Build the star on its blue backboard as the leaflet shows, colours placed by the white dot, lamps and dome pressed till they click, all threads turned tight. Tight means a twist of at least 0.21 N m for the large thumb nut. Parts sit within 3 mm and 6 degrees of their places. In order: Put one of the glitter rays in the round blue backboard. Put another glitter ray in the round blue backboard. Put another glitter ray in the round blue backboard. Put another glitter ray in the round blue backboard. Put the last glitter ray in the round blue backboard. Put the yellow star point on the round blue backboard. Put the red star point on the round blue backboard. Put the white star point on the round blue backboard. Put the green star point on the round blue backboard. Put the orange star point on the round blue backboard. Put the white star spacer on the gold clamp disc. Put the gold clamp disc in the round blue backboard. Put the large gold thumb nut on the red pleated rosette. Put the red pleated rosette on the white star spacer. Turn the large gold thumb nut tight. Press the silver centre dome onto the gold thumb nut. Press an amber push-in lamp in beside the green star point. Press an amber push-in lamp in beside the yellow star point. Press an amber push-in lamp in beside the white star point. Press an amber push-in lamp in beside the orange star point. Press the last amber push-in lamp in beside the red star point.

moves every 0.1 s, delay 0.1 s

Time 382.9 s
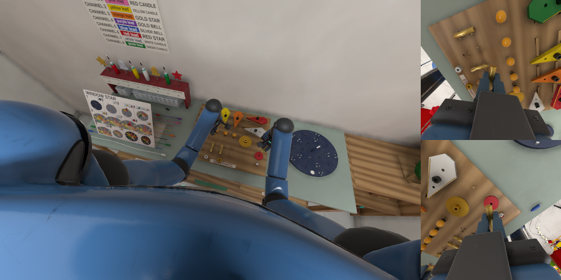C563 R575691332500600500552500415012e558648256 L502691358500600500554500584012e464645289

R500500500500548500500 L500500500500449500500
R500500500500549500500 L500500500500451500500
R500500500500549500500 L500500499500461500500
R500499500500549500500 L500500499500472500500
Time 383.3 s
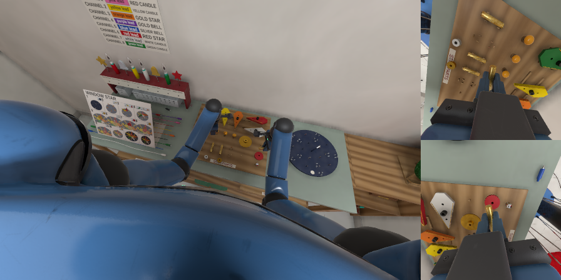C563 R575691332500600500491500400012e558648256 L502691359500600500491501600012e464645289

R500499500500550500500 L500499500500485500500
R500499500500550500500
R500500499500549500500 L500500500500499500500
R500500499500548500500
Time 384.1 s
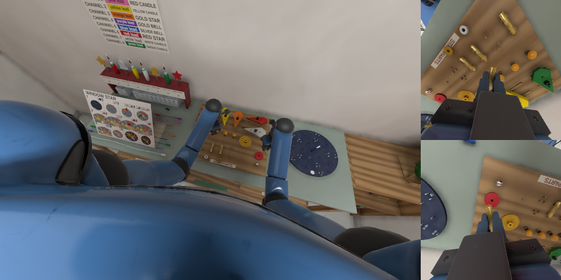C563 R575691332499600500400499490012e558648256 L502691358500600499464501593012e464645289

hold
hold
B500496500
B500488500
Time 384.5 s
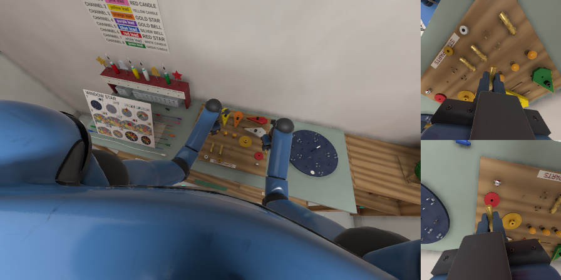C563 R575691332499600500400499492012e558648256 L502691358500600499465501594012e464645289

B500480500
R503500499 B500472500
L503499499501500501500 B500465500
B500458501
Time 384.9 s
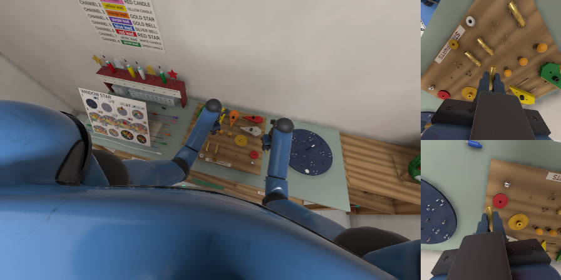C563 R575691332500600500400500492012e557648256 L502691358501600500465501594012e463645290

B500453501
B499449500
B499446500
B500444501
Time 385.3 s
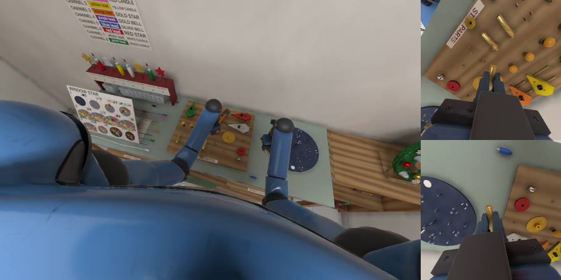C563 R575691332500600500400500491012e556648257 L502691358500600500465500594012e462645290

L501499499 B500442501
B500441500
B500443500
B500445501
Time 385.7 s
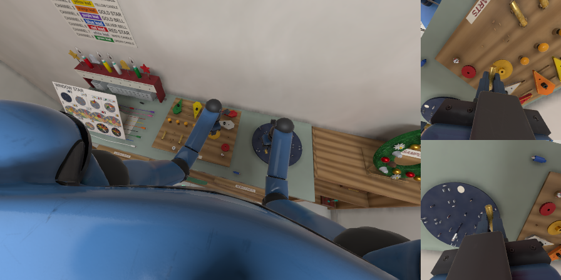C563 R575691333499600500400499491012e555648257 L502691358500600500465500594012e461645290

L499500500 B499449501
B500453500
B500459500
B500465500
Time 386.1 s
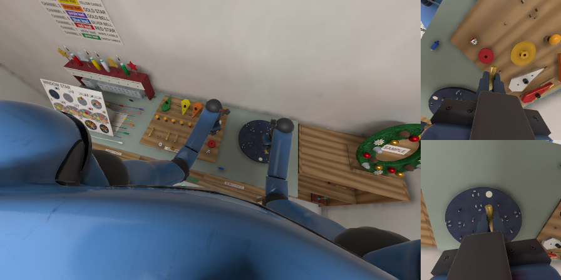C563 R574691333499600500400499491012e558648256 L501691359500600500465500594012e464645289

B500472500
B500480500
B500488500
hold
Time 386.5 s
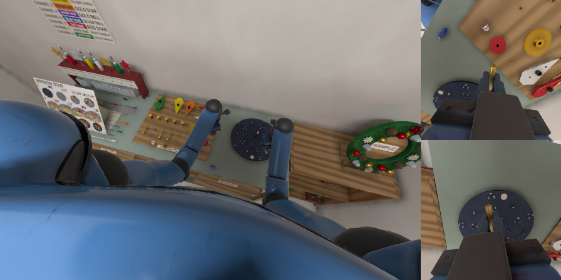C563 R574691333499600500400499491012e556648256 L501691359500600500465500594012e462645289

hold
hold
hold
hold
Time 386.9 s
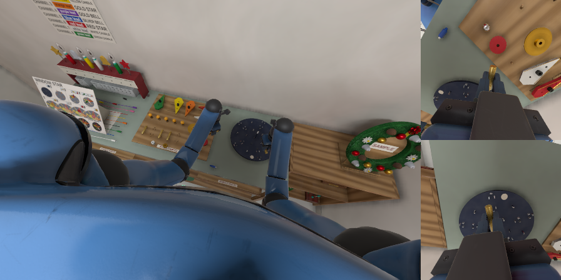C563 R575691332500600500400500491012e559648256 L502691358500600500465500594012e465645289

hold
hold
hold
hold
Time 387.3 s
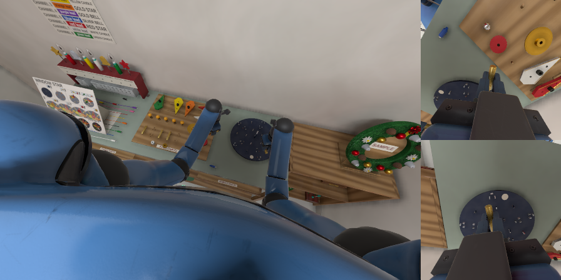C563 R575691333499600500400499491012e558648256 L502691358500600500465500594012e464645289

R499504500 L504500500
R499511500 L511500499
R498520501500501500500 L521499498
R498528501500502500500 L531499497
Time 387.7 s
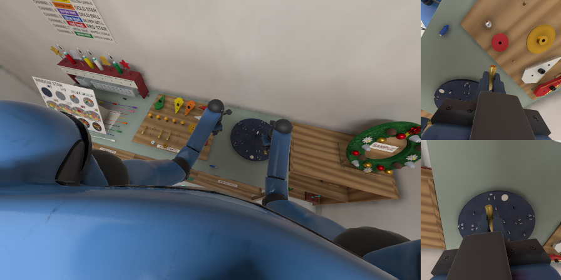C563 R574696333500600500400500492012e558648256 L507691358500600500465500594012e467645290

R497532501499502500500 L538500496
R497531502 L542499496
R498522502500501499500 L540499497500499499500
R499513500 L534500497
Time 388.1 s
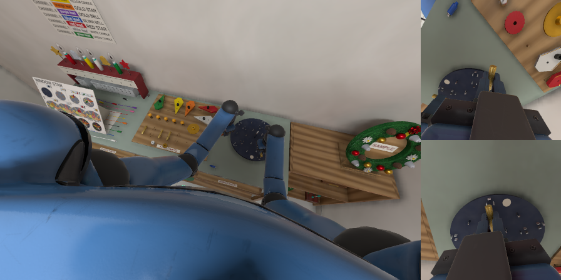C563 R573708333500600498400500494012e558648256 L522691357500600500464500593012e473642293

R499506500 L523500497
L514499498
L506499499
hold
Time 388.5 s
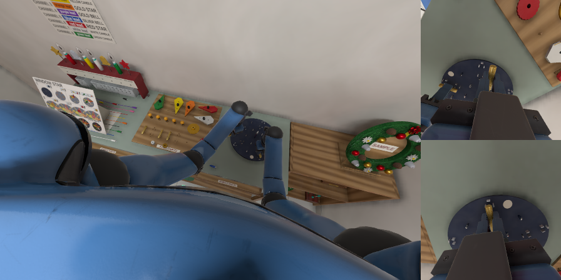C563 R573710334500600499400500495012e557648256 L531691356500600500464500593012e479639295

hold
hold
hold
R500503499
R500507499501500501500
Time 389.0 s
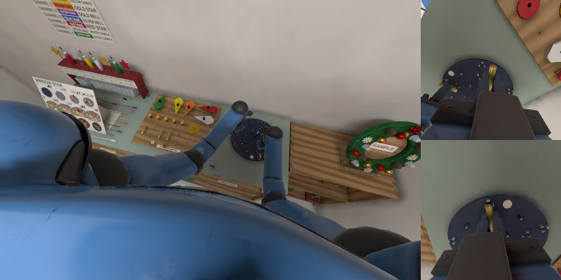C563 R573710334500600499400500495012e557648256 L531691356501600500464500593012e479639295

R500509500
R500508500501500500500
R500507500
R500507500
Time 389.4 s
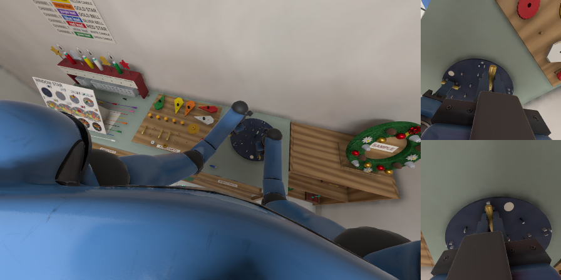C563 R573714333500600500400500494012e558648256 L531691356500600500464500593012e479639295

R500504500
hold
hold
R500500500500500500514
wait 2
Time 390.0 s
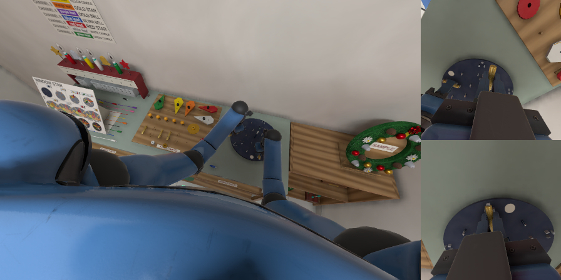C563 R573716333500600500400500494012e558648256 L531691356500600500464500593012e479639295

hold
R500498500
R500493500
R500485499500500500506
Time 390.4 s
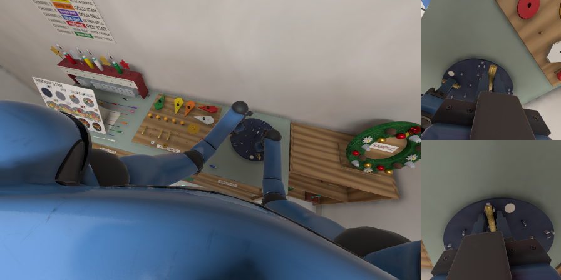C563 R573716333500600500400500494026e558648256 L531691356500600500464500593012e479639295

R500471499
R500460499 L501499500
R499458495 L505500498500500501500
R498463488500499500500 L511501497
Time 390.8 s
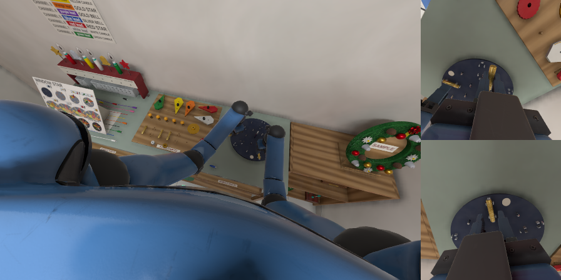C563 R573704333500600500400500494032e557648255 L532691356500600500464500593012e479639295

R496474475500498500500 L519504495499500501500
R495485466499498500500 L525508493499500502500
R496494470499498500500 L522517493
R497498479 L515527495
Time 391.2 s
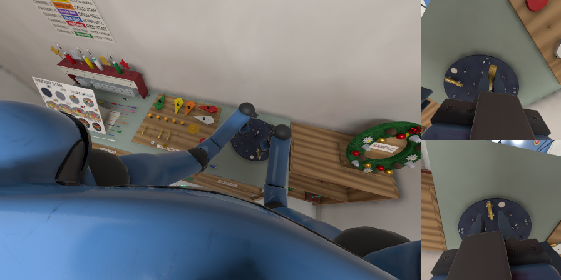C563 R571692324500600500400500492032e556650247 L539693354498600499464500593012e485636297

R498500489500499500500 L506533498
L501533500
L499525501
L500515501500500500500
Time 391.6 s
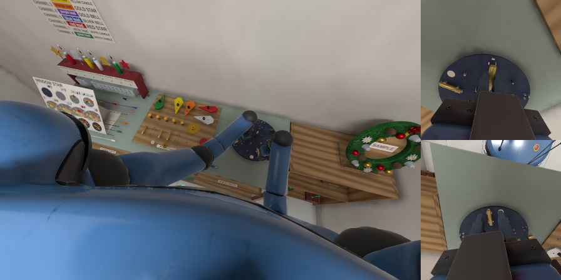C563 R571691318500600501400500491032e555651242 L543706352497600499464500593012e488633299

L500507500
hold
hold
hold
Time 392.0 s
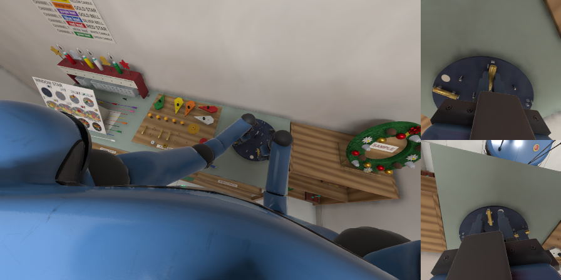C563 R571691318500600500400500491032e555651242 L543711352497600499464500593012e489632299

hold
hold
hold
L501503500501500499500
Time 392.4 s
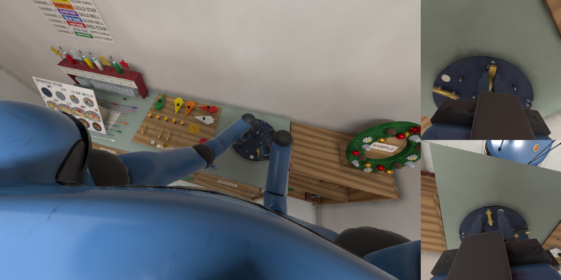C563 R571691318500600500400500491032e555651242 L543710352497600499464500593012e489632299

L502506500501500498500
L502508500501500498500
L501508501
L500508500500501499500
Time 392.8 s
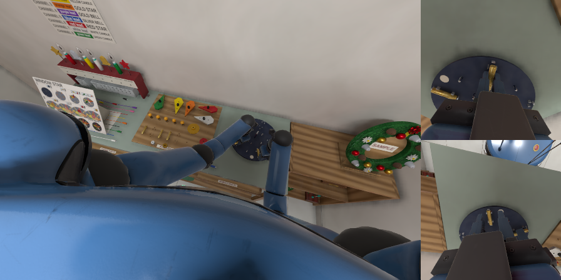C563 R571691318500600501400500491032e555651242 L544713353499600500464500593012e489633299

L500507500
hold
hold
hold
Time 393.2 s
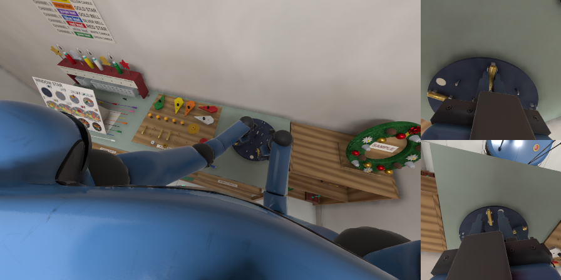C563 R571691318500600500400500491032e555651242 L544716353500600500464500593012e489632300

L499500499500500500514
hold
hold
hold
hold
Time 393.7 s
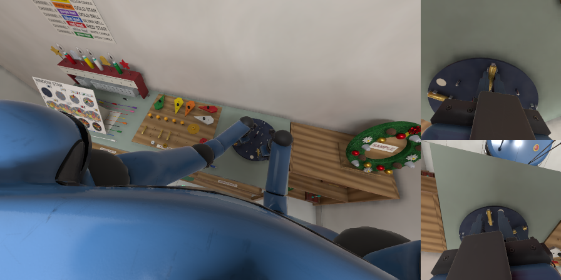C563 R571691318500600500400500491032e555651242 L544716353500600500464500593015e489632300

hold
L501497500
L501491500
L500480500500500500506
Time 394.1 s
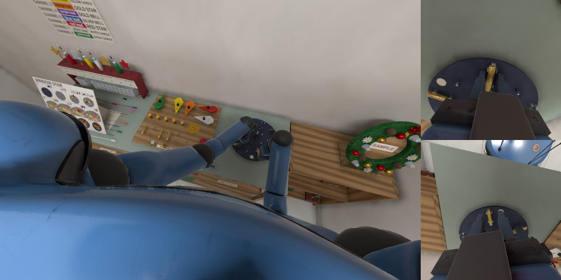C563 R571691318500600500400500491032e555651242 L544715353500600500464500593026e489632299

L500469501
L499462501
L496461501
R497499501500499500500 L486465504
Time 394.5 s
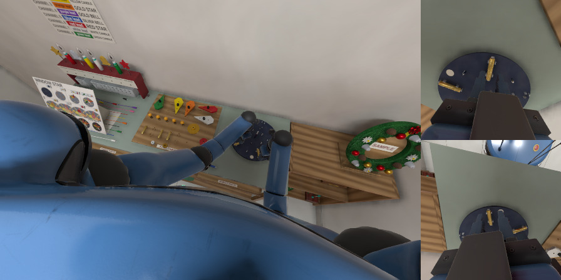C563 R571691318500600500400500491032e555651242 L544703353501600500465500593026e487635297

R493500504500497500500 L472473507
R484500509500494500500 L460482511
R473499514499490500500 L453489513
R465499518499487500500 L450493513
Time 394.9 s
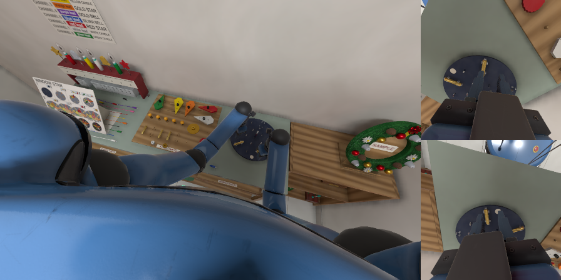C563 R567691320500600500401500486032e554651243 L533690356501600500465500594032e480638296

R459500522500485500500 L450495513
R456500523500484500500 L451495513
R455500524500483501500 L451494513
R458500522500484501500 L453495513
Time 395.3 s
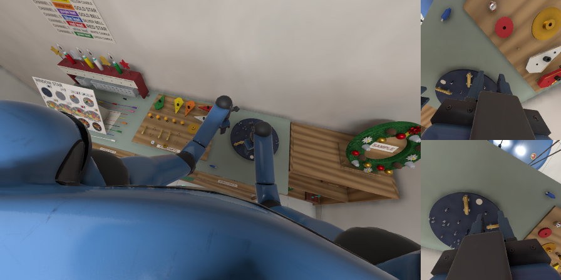C563 R550691329501600499407500464032e552649252 L511688362501600500465500593032e470642294

R463499520500486501500 L457496512
R471499516501489501500 L467496509
R481499510501493500500 L478497505
R490499505500490500500 L489498502
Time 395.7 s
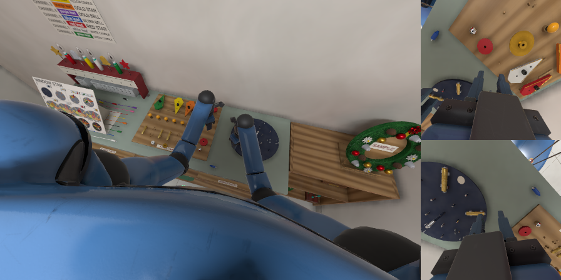C563 R534691338500600499416500445032e548646261 L493686367501600500465500593032e463644294

R497499502500483501500 L496499501
R500500500500472501500
R501500499500461501500
R500500500500454500500
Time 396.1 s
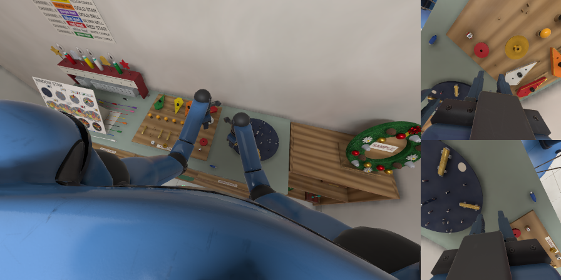C563 R531691340500600499435499424032e546645263 L490685368500600500465500594032e462644295

R500500500500452500500
R499500500500451500500
R500500500500451501500
R500500499500451501500
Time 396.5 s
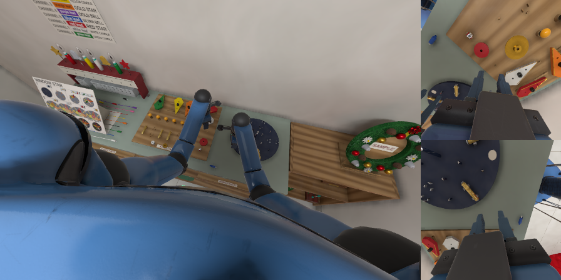C563 R531691340500600499511499401032e547646263 L490685368500600500465500593032e462644295

R500499499500451500500
R500499500500451500500
R500500500500452500500
R500500500500457500500
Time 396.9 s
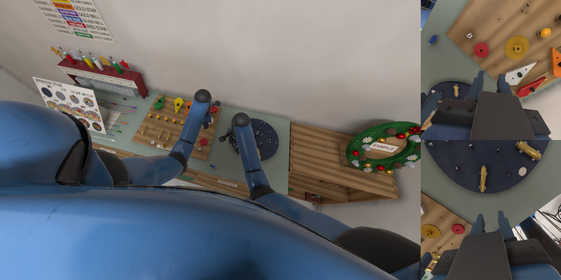C563 R531691340500600499569499428032e546646263 L490685368500600500465500593032e462644295

R500500500500467500500
R500500500500479500500
hold
hold
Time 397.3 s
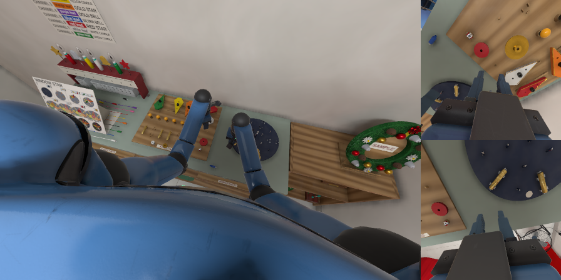C563 R531692340500600499596500471032e546646263 L490685368500600500465500593032e462644295

R500499500500500500500
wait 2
B500501500
B500506500
B500514500
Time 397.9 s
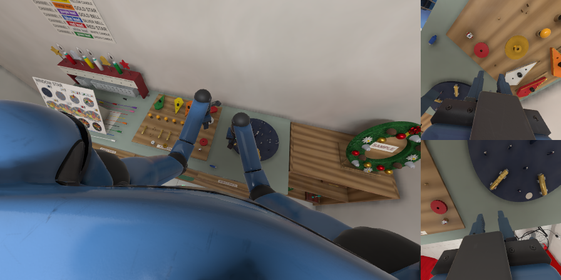C563 R531691340500600499596500472032e546646263 L490685368500600500465500593032e462644295

R498500500500500500500 B500521500
B500528500
B500534500
L498500500 B500540500
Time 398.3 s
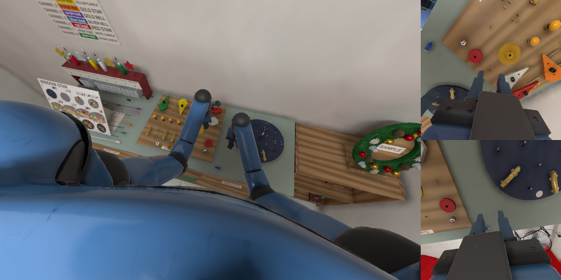C563 R530691340500600499596500472032e548646262 L489685368500600500465500593032e463644294

B500545500
B500549500
B500552501
B500555501
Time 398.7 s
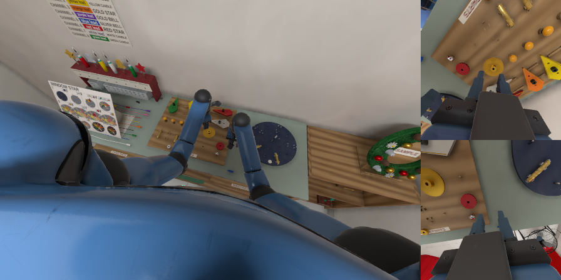C563 R531691340500600499596500472032e549646262 L490685368500600500465500593032e464644294

B500558500
B500559500
B500559500
B500559500
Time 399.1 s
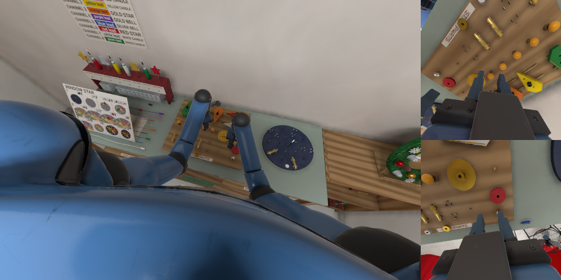C563 R531691340500600499596500472032e550646262 L490685368500600500465500593032e465644294

B500558501
B500554501
B500551500
B500548500
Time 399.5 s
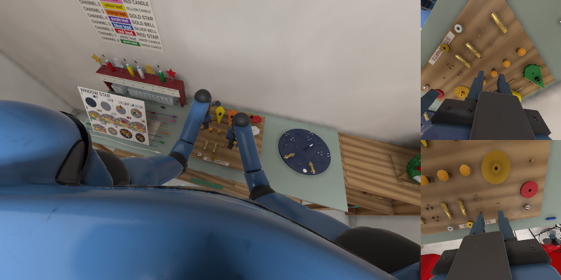C563 R531691339500600499596500472032e550646262 L490685368500600500465500593032e465644294

B500543500
B500537500
B500532500
B500526500
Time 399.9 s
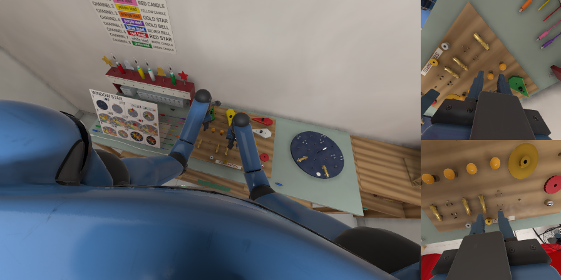C563 R531691339500600499596500472032e549646262 L490685368501600500465500593032e464644294

B500518500
B500511500
hold
hold
